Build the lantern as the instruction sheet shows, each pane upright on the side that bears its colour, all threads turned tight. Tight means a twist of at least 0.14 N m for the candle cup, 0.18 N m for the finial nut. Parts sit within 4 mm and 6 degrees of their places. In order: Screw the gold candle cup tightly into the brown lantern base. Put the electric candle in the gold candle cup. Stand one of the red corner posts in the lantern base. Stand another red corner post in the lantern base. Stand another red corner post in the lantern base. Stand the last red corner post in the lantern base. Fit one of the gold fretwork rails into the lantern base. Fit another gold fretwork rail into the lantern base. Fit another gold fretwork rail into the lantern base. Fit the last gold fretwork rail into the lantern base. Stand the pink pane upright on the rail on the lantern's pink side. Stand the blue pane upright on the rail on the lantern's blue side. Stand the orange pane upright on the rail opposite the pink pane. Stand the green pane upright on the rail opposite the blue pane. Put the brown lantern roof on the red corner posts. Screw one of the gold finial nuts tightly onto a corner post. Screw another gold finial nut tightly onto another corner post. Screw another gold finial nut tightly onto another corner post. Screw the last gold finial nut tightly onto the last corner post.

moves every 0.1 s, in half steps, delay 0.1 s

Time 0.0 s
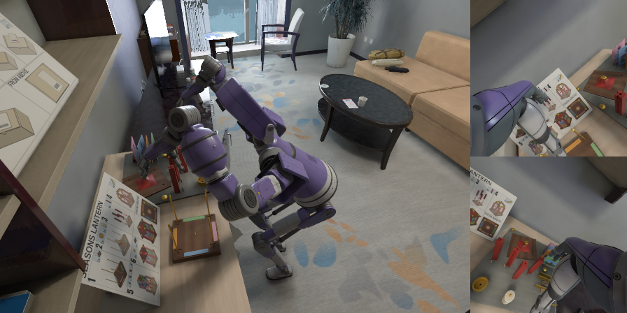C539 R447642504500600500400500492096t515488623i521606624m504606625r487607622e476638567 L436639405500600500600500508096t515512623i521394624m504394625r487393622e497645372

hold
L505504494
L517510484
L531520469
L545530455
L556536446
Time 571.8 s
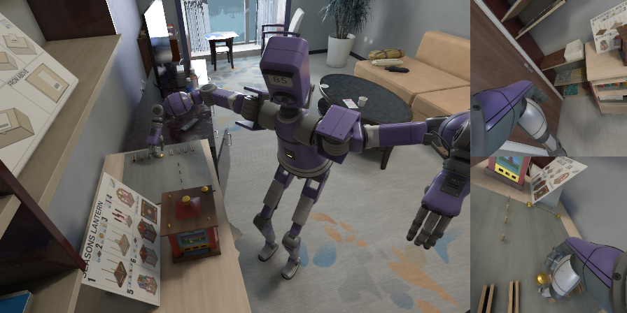C539 R388712522502600504466504406039t515520624i524574625m507574625r490540566e462646557 L607632343500600500566500575096t515512623i521394624m504394625r487393622e660617415

R502528501
R500524500e490490493
R498516499e490488493
R500508500
hold
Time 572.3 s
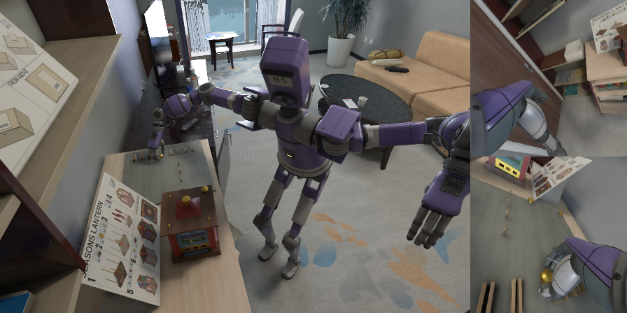C539 R388718522502600504466504406039t515520624i524574625m507574625r490540566e460645556 L607632343500600500566500575096t515512623i521394624m504394625r487393622e660617415

hold
R500502500t500505500i500495500m500495500
Rt500510500i500489500m500490500
Rt500511500i500489500m500489500
Rt500503500i499499500m499499500
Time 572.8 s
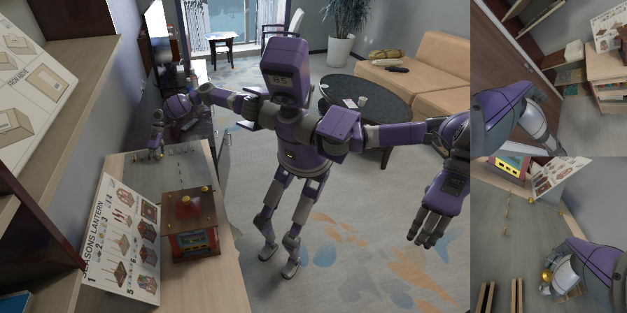C539 R388718522502600504466504406023t515528624i524565625m507565625r490540566e460645556 L607632343500600500566500575096t515512623i521394624m504394625r487393622e660617415

Rt500508498i499499499m499499499r500500498
Rt501515495i498495498m499495497r500500497
Rt502519494i499492498m500492497
Ri499491497r500500497
Rt501517494i499488497m500491497r500500497
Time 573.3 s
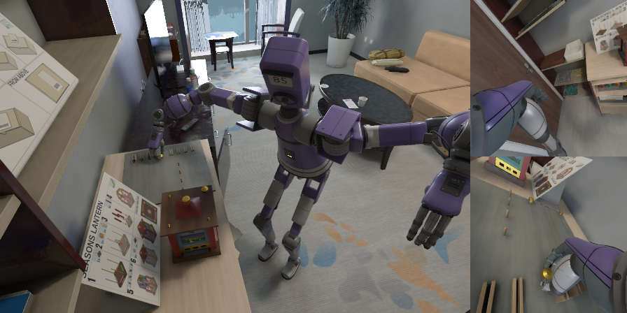C539 R388718522502600504466504406019t516532623i524566625m506565624r490540562e460645556 L607632343500600500566500575096t515512623i521394624m504394625r487393622e660617415

hold
Rt500518494r500500497
hold
hold
Ri498490497r500501498
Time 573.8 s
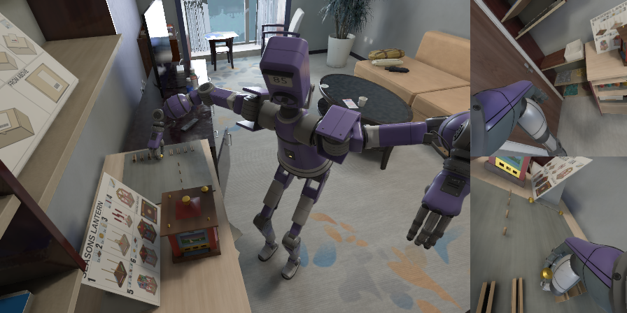C539 R388718522502600504466504406018t516531623i524565625m506564624r490540558e460645556 L607632343500600500566500575096t515512623i521394624m504394625r487393622e660617415

R500494500
R500480500
R500472500r500501499
R498470499
R498478499
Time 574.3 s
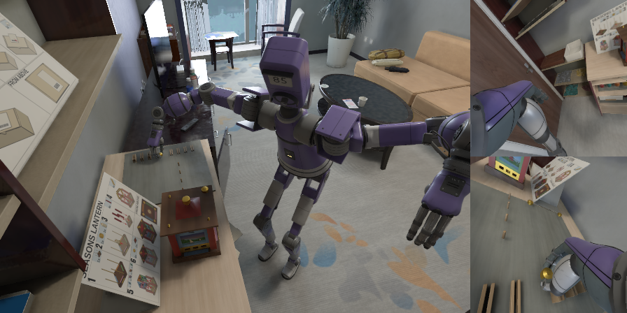C539 R388713522502600504466504406018t515531623i524565625m506564624r490542556e462645557 L607632343500600500566500575096t515512623i521394624m504394625r487393622e660617415

Rt502518494r499501499
hold
hold
R509492487500498500500
R517484471500494500500
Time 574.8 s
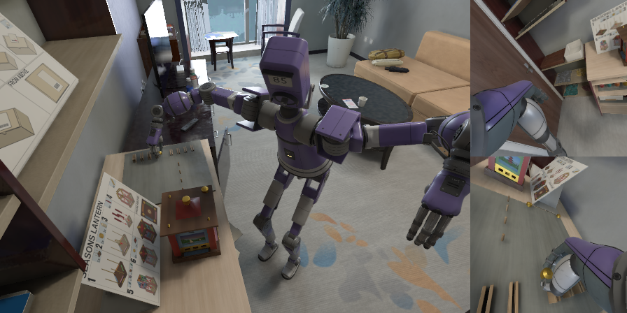C539 R389712521502600504467504406018t515531623i524565625m506564624r489543556e462645558 L607632343500600500566500575096t515512623i521394624m504394625r487393622e660617415

R530476448500488500500
R539468430500484500500
R548462417500482500500
R551458412498480499500
R553456408498478499500e497498496
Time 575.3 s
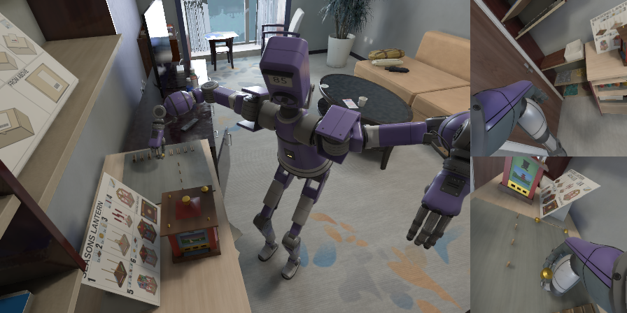C539 R399703503501600504481504402018t515531623i524565625m506564624r489543556e464644560 L607632343500600500566500575096t515512623i521394624m504394625r487393622e660617415

R551458412498480499500e489500490
R552458410498480499500e483498485
R552460410498480499500
R552458410498478499500
R551458412498480499500
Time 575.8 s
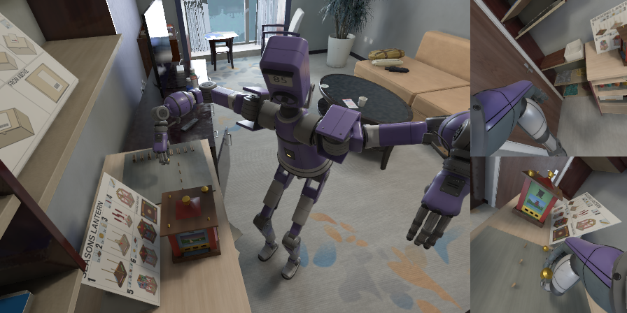C539 R413692479500600503499503400018t515531623i524565625m506564624r489543556e460642556 L607632343500600500566500575096t515512623i521394624m504394625r487393622e660617415

R552458410498480499500
R552458410500480500500
R552458410500480500500
R551458412498480499500
R552458410498478499500
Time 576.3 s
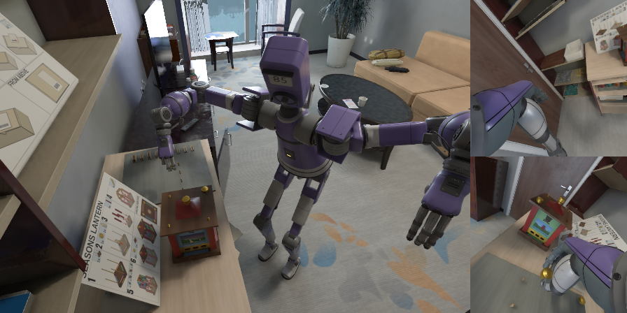C539 R427681455500600503518503402018t515531623i524565625m506564624r489543556e450636544 L607632343500600500566500575096t515512623i521394624m504394625r487393622e660617415

R552458410498478499500e465468431
R551458412499480497500e469462428
R552456410498480499500e470462422
R551460412498480499500e475464420
R553458408498480499500
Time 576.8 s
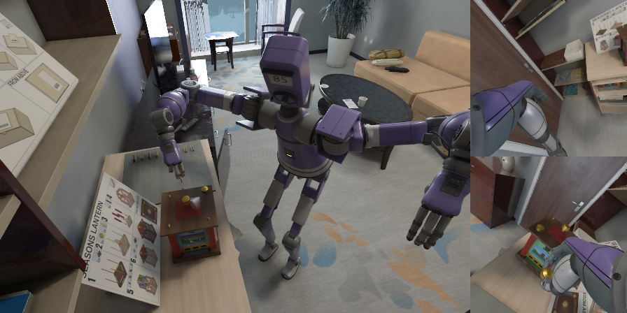C539 R441670432500600503536503407018t515531623i524565625m506564624r489543556e441627524 L607632343500600500566500575096t515512623i521394624m504394625r487393622e660617415

R551458412500480500500
R551460412500480500500
R551458412498480499500e498464405
R551458412498480499500
R552458410497480501500
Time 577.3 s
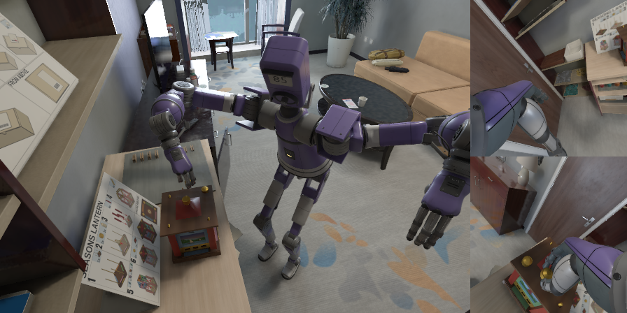C539 R454659408500600503553502415018t515531623i524565625m506564624r489543556e440618499 L607632343500600500566500575096t515512623i521394624m504394625r487393622e660617415

R553462408497480501500
R554470406498480499500e526478395
R552486410498480499500
R545516424498482499500
R534546441500486500500
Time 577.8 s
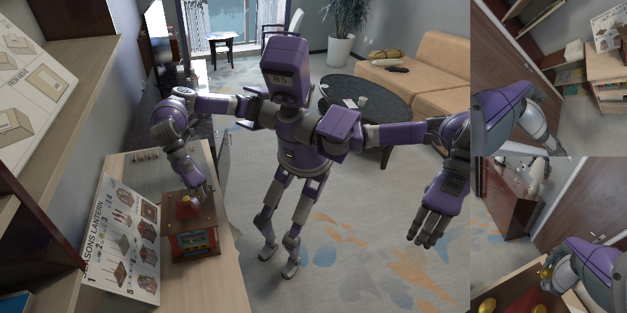C539 R468654385500600502568501426018t515532623i524565625m506564624r489543556e446615472 L607632343500600500566500575096t515512623i521394624m504394625r487393622e660617415

R518552469
R508542488
R500522500497500501500
hold
hold
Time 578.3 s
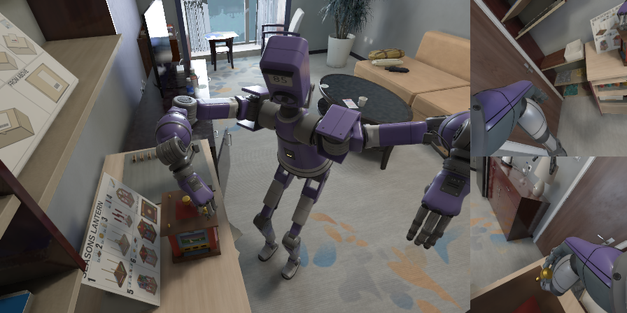C539 R470663381499600501570501428018t515532623i524565625m506564624r489543556e447620468 L607632343500600500566500575096t515512623i521394624m504394625r487393622e660617415

hold
hold
R503512499i498489497
R505522498
R504526500e499506497
R503520499e500502500
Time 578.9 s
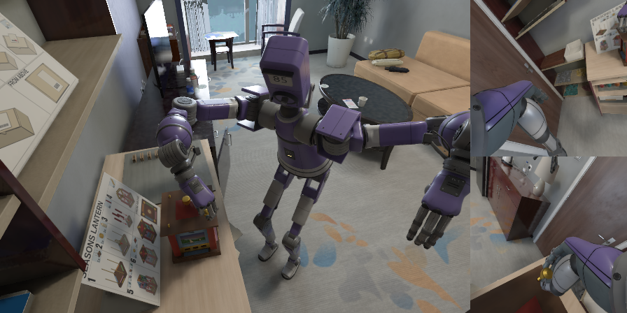C539 R471666380499600501570501428018t515531623i524565625m506564624r489543556e446621468 L607632343500600500566500575096t515512623i521394624m504394625r487393622e660617415

R500516500
R500514500
hold
hold
hold
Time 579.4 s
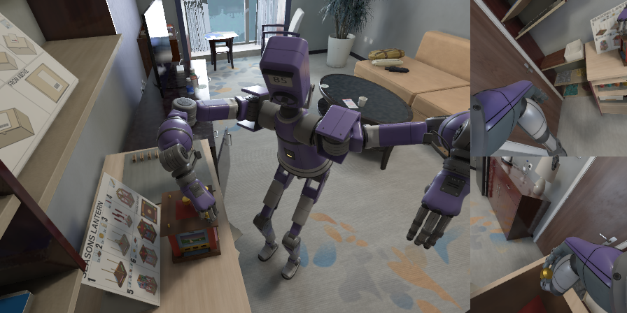C539 R471669380499600501570501428018t515531623i524565625m506564624r489543556e446622468 L607632343500600500566500575096t515512623i521394624m504394625r487393622e660617415

R502500501
hold
Rt503517495i498489496
hold
hold
R500504500
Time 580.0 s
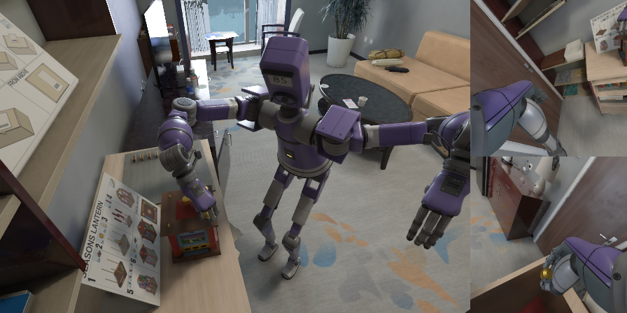C539 R471669380499600501570501428018t516531624i524564625m506563624r489543556e446622468 L607632343500600500566500575096t515512623i521394624m504394625r487393622e660617415

R500506500
R500506500
R500504500
R500504500t501519494
R500504500
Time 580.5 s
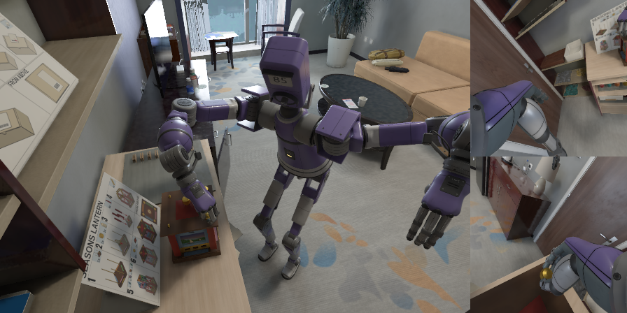C539 R471670380499600501570501428018t516531624i524564625m506563624r489543556e446622468 L607632343500600500566500575096t515512623i521394624m504394625r487393622e660617415

hold
hold
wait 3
R500502500
R500504500
R500506500
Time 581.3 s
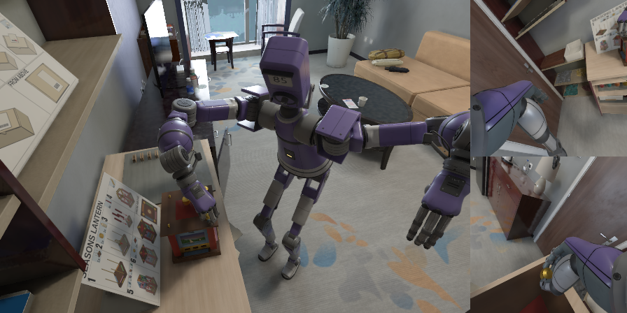C539 R471671380499600501570501428018t516531624i524564625m506563624r489543556e446623468 L607632343500600500566500575096t515512623i521394624m504394625r487393622e660617415

R500506500
hold
hold
hold
R500502500500530500500
R500502500500562500500e498452530
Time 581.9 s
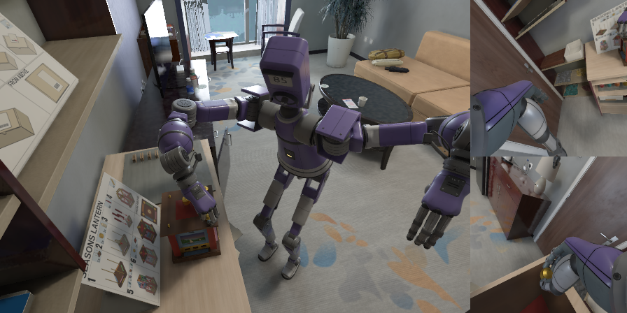C539 R471672380499600502564502423018t516531624i524564625m506563624r489543556e445622469 L607632343500600500566500575096t515512623i521394624m504394625r487393622e660617415

R500502500500580500500e509424531
R500502500500584500500
R500502500500582500500e538410505
R500502500500582500500e542422492
R502502501500584500500e529460483
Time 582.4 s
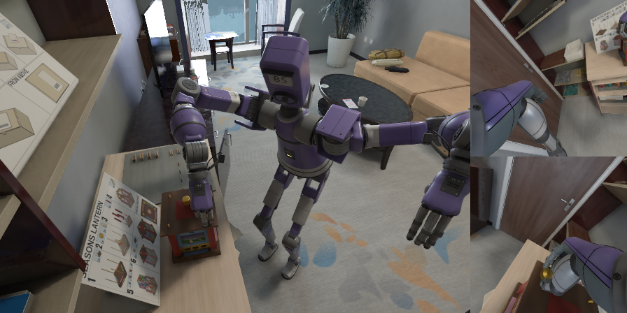C539 R471672381500600502496502400018t515531624i524564625m506563624r489543556e452601473 L607632343500600500566500575096t515512623i521394624m504394625r487393622e660617415

R503502499500590500500e514498471
R501502498500602500500e522506453
R501502498500608500500
R502502496500612500500
R500502496500612500500e547520420
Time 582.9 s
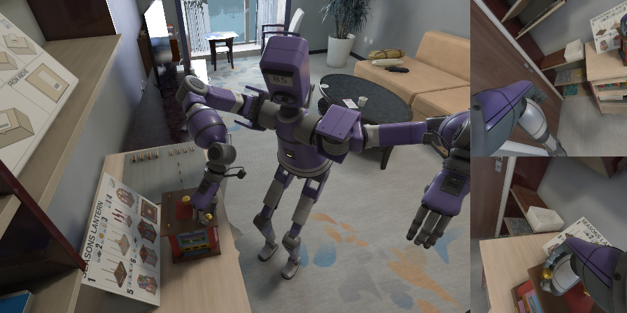C539 R472672380502600501419502441018t515531624i524564624m506563624r489543556e460599460 L607632343500600500566500575096t515512623i521394624m504394625r487393622e660617415

R500502496500610500500e542538420
R499502497502612501500
R501502498502612501500
R502502496502600501500
R502502496501588498500e537554449
